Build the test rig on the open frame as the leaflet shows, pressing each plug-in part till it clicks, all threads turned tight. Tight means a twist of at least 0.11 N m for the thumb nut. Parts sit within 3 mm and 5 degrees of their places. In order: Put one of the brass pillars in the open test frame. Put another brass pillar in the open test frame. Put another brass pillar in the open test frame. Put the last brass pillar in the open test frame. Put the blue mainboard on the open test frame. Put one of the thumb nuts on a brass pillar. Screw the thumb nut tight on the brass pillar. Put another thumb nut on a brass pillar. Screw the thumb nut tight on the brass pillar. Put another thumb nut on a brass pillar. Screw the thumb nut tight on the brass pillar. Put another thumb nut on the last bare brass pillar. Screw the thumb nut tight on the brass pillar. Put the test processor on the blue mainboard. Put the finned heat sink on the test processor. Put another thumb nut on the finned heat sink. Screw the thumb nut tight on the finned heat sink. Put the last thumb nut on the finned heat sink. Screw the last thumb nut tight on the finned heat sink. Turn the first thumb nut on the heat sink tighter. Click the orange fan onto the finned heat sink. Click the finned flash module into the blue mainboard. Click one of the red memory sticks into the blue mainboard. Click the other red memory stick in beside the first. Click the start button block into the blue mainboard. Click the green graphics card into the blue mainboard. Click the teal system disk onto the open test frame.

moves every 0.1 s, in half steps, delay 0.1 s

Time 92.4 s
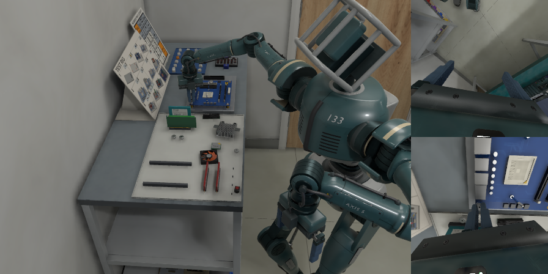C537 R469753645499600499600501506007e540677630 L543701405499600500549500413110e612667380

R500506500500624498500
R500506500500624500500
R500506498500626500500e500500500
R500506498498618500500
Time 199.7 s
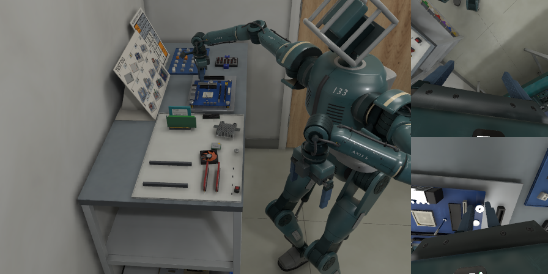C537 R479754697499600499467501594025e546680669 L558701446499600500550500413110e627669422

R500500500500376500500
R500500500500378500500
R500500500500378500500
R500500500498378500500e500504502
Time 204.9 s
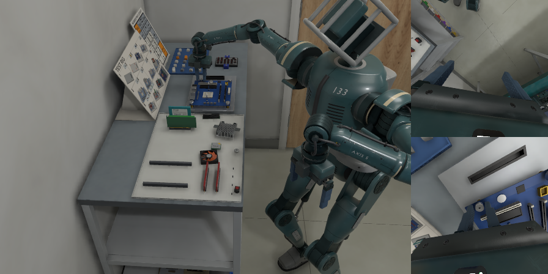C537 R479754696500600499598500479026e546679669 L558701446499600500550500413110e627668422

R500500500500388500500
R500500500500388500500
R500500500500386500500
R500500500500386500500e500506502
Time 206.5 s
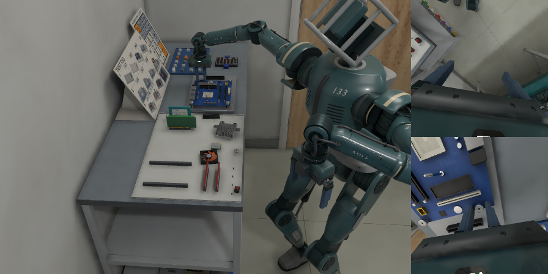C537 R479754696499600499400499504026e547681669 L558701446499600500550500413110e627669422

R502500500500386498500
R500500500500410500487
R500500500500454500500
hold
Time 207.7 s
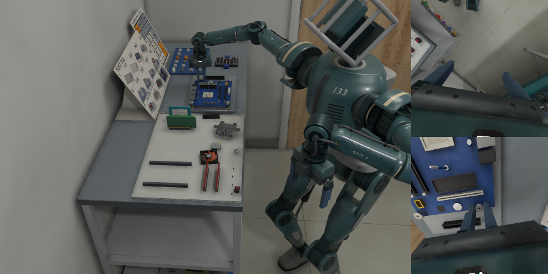C537 R479754697500600499400500501018e546681669 L558701446499600500550500413110e627669422

R498500498500622502500
R498500498500622502500
R498500498500624502500
R498500498500624502500e502502504
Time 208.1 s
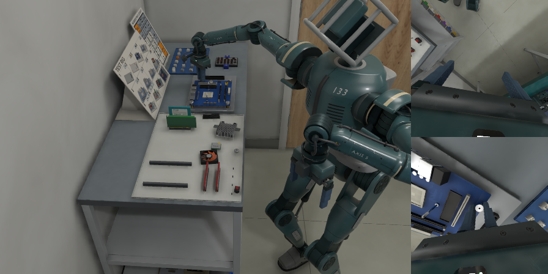C537 R479754697500600499447501585018e546680669 L558701446499600500550500413110e627669422

R498500498502624502500
R498500498502624502500
R498500498500622500500
R498500498500622500500
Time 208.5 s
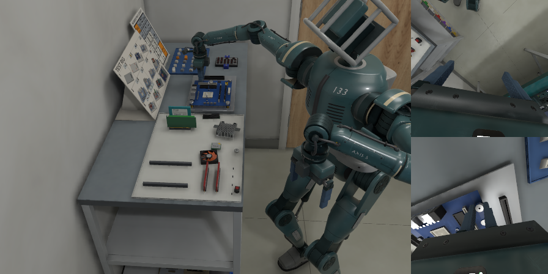C537 R479754697500600499524501597018e546680669 L558701446499600500550500413110e627668422

R498500498500622500500e502500500
R498500498500624500500
R498500498502622500500
R498500498502624500500
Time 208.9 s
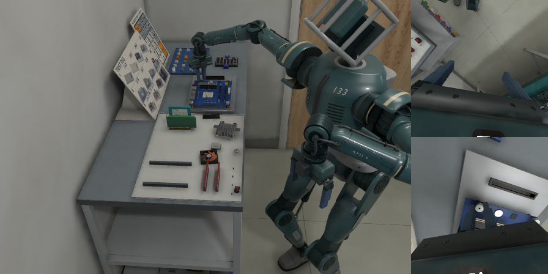C537 R479754697500600499595501532018e546680669 L558701446499600500550500413110e627668422

R498500498500622500500e502502500
R498500498500622500500
R498500498500622500500
R498500498500622502500
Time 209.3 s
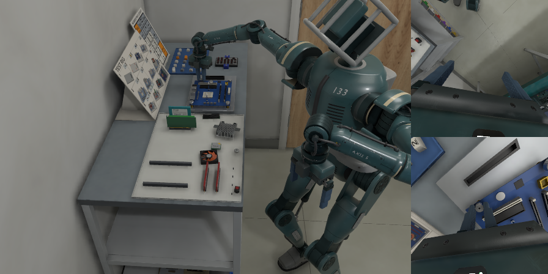C537 R479754697500600499584500446018e546680669 L558701446499600500550500413110e627669422

R498500498500624502500
R498500498500598500500
R498500498500548500500
hold
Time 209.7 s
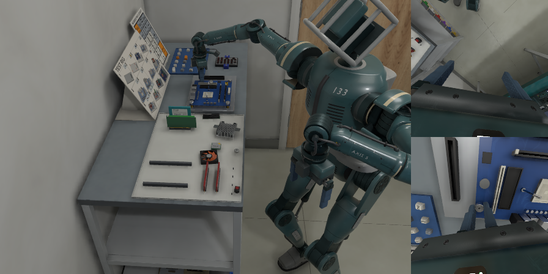C537 R479754697500600499517499401018e545679668 L558701446499600500550500413110e627669422

hold
R498500498500500502510
R498500498500500502507
hold
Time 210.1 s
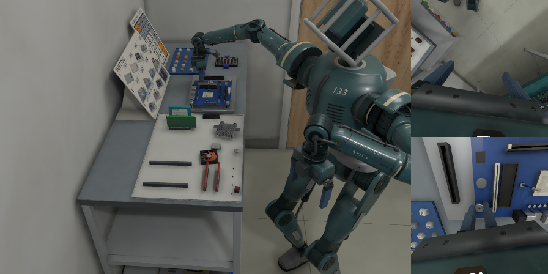C537 R479754697500600499511499401019e546678668 L558701446499600500550500413110e627669422

hold
R502500502500492500500
R502500502500452500500e502508504
R500500502500408500500
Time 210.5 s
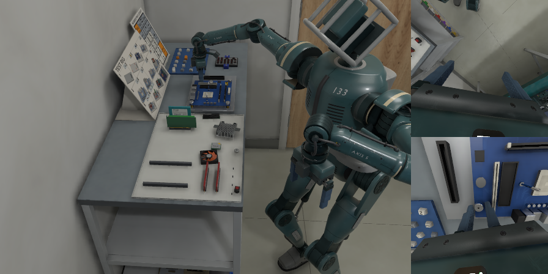C537 R479754696499600499511499401025e546678668 L558701446499600500550500413110e627669422

R498498500500388500500
R500500500500384498500
R500500500500382500500
R500500500500382500500
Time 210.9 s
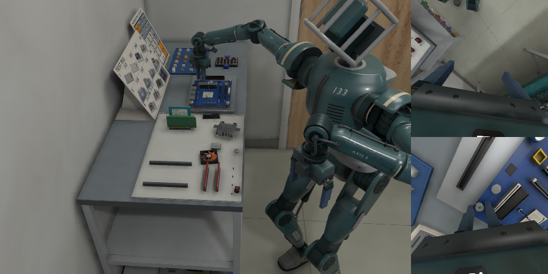C537 R479754697500600499576499435025e546679668 L558701446499600500550500413110e627669422

R502500500500384500500e504504504
R500500500500382500500
R500500500500382500500
R500500500500382500500
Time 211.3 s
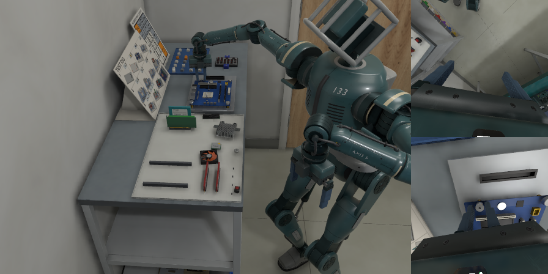C537 R479754696500600499600500505025e546680669 L558701446499600500550500413110e627668422

R500500500500384500500
R500500500500384500500e502504502
R500500500500382500500
R500500500500382500500
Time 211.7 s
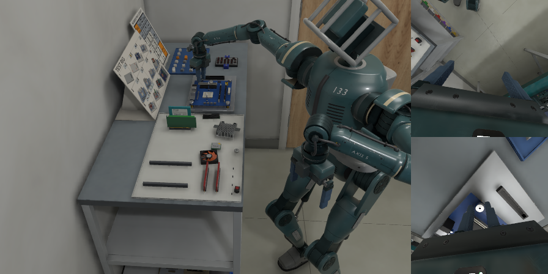C537 R479754697500600499553501585025e546680669 L558701446499600500550500413110e627668422

R500500500500382500500
R500500500500384500500
R500500500500384500500e502508500 Le500498500
R500500500500382500500
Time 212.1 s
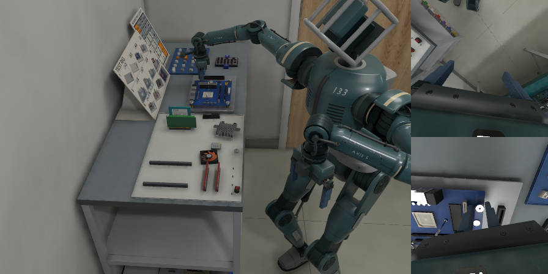C537 R479754696499600499470500595025e546680669 L558701446499600500550500413110e627669422

R500500500500382500500
R500500500500382498500
R500500500500382498500
R500500500500384500500
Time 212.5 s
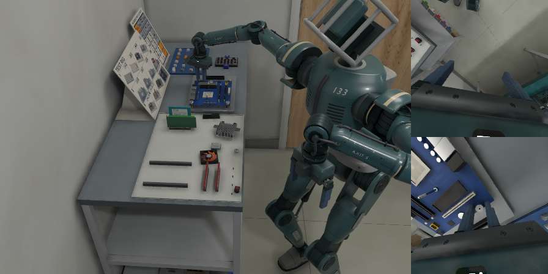C537 R479754696499600499413500549025e547681669 L558701446499600500550500413110e627668422

R500500500498384500500e502506502
R500500500500390500474
R500500500500430500500
hold
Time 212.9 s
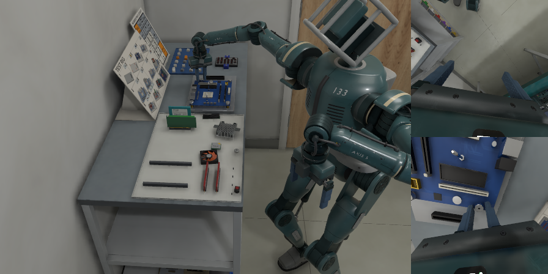C537 R479754696499600499409499458022e547681669 L558701446499600500550500413110e627669422

R498500500500496500500
R498500500500508500500
R498500500500548500500
R498500500500594500500
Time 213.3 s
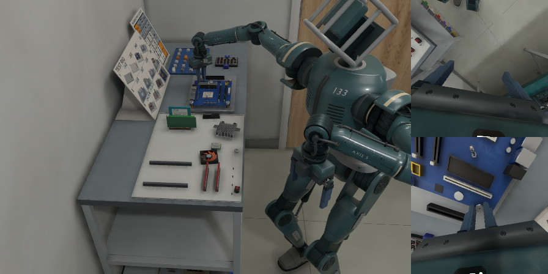C537 R480754697500600499414499450018e547681669 L558701446499600500550500413110e627669422

R498500500500616500500
R498500500500620500500e498502502
R498500500500620500500
R498500500500620500500
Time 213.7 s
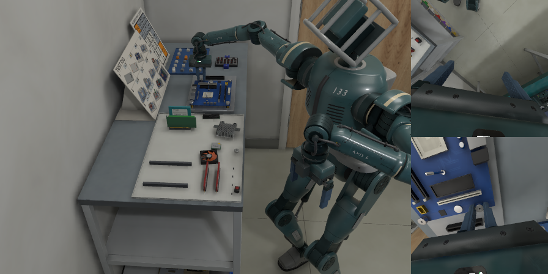C537 R479754697500600499403500523018e547681669 L558701446499600500550500413110e627668422

R498500500500620500500
R500500500500622500500
R500500500502620500500e502500502
R500500500500620500500
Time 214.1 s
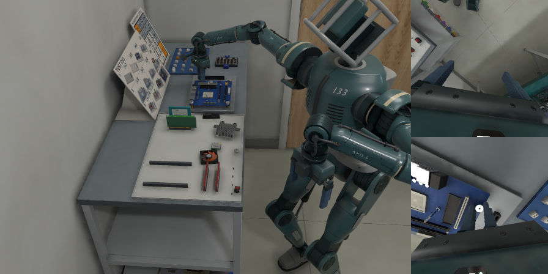C537 R479754697500600499446501584018e546680669 L558701446499600500550500413110e627668422

R500498500500620500500
R500498498502620500500
R500498498500620500500e502502502
R500498498500620500500
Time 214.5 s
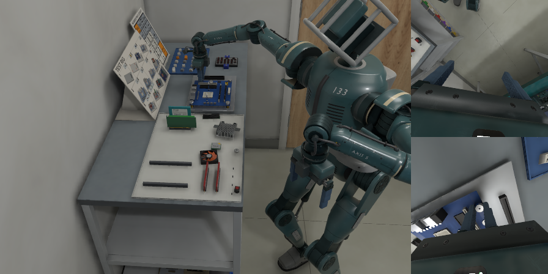C537 R479754697500600499541501591018e546680669 L558701446499600500550500413110e627668422

R500498498500620500500
R500498498500620500500
R500498498500620500500
R498498498500620500500
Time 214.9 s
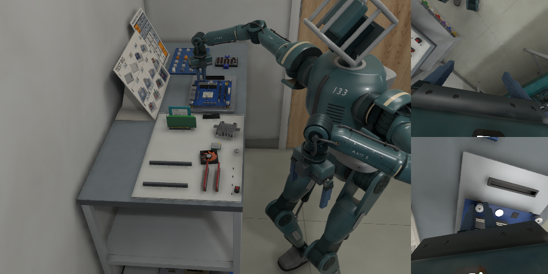C537 R479754697500600499596501527018e546679669 L558701446499600500550500413110e627668422

R498498498500620500500e500506502
R498498498500614500500
R498498498500572500500
R498498498500530502500
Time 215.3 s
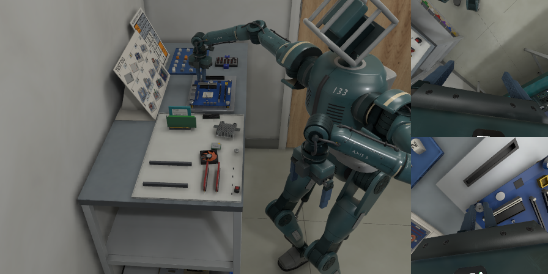C537 R480754697500600499589500454018e546680669 L558701446499600500550500413110e627668422

hold
hold
R498498498500502500510
R498498498500502500508
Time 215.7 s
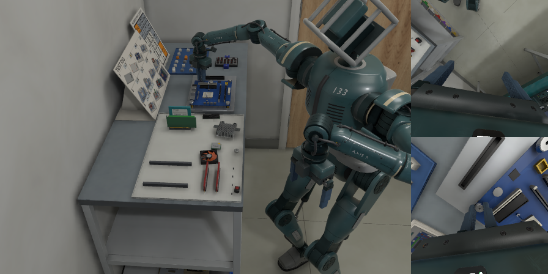C537 R480754697500600499576500436018e546680669 L558701446499600500550500413110e627668422

hold
R500500500500500500500
hold
hold
R500490500
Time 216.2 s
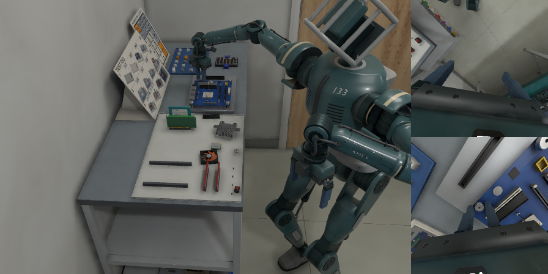C537 R479754696500600499576500435026e546680669 L558701446499600500550500413110e627668422

R500476500500498500527
R502454494500494500500
R503440486500488500500
R506448470500474500500
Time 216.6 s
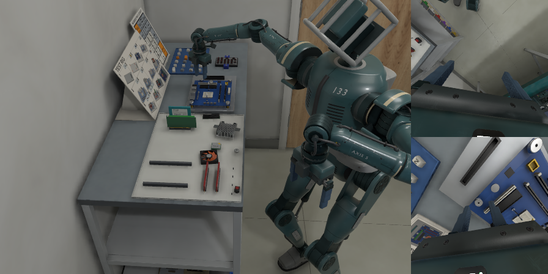C537 R479749696500600499577500437041e548679669 L558701446499600500550500413110e627668422

R507464450500456500500
R510482427500436498500
R513494411500422498500
R517500399498412498500e522496507
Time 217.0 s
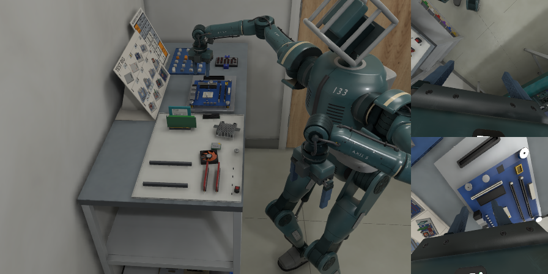C537 R481740683500600500596500470053e554676671 L558701446499600500550500413110e627668422

R516500393498408498500e518502505
R516500391498406498500e512504503
R516500393498406498500
R514502391498406500500
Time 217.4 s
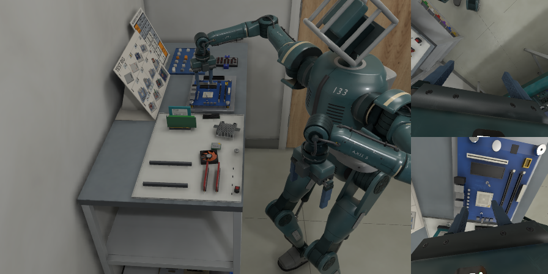C537 R485740661501600500593499537053e558675672 L558701446499600500550500413110e627668422

R514502391500406500500
R514500391500404498500
R514500391498406498500e468516492
R514500391498406498500
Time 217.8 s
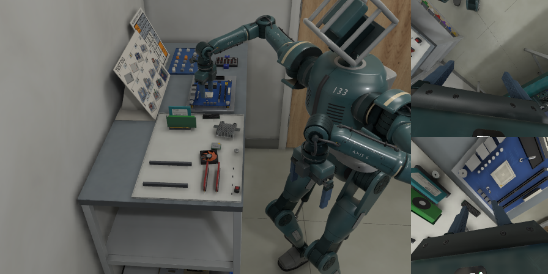C537 R488740638501600501546499589053e555675671 L558701446499600500550500413110e627668422

R512500389498406500500
R514502389498406500500
R514502389498406498500
R516500389498404498500
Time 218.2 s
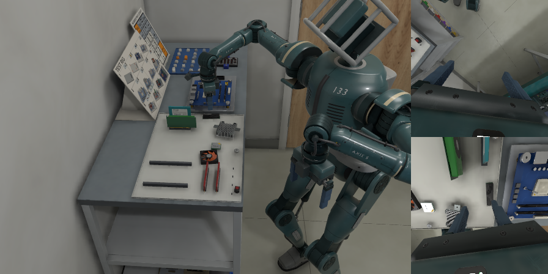C537 R491740614500600500479500598053e545679668 L558701446499600500550500413110e627668422

R514500389498406500500
R516500389498406500500
R516502391498408498500
R515512399498414498500
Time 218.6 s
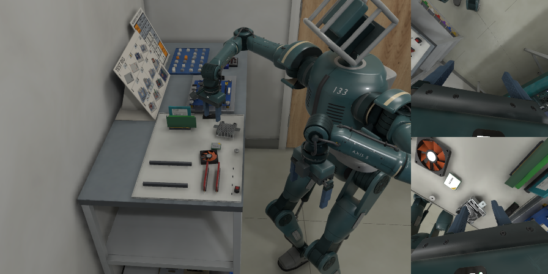C537 R494740591500600500420500561053e530683659 L558701446499600500550500413110e627668422

R513526413500426500500
R511546435500444500500
R508558454498460500500e472518463
R505550474498476500500
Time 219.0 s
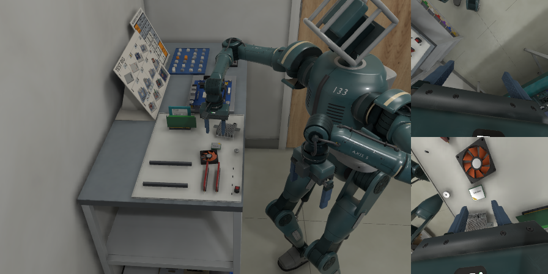C537 R497747574501600500401501515053e517689647 L558701446499600500550500413110e627668422

R501532490
R502516498500498500500
R500508500
hold
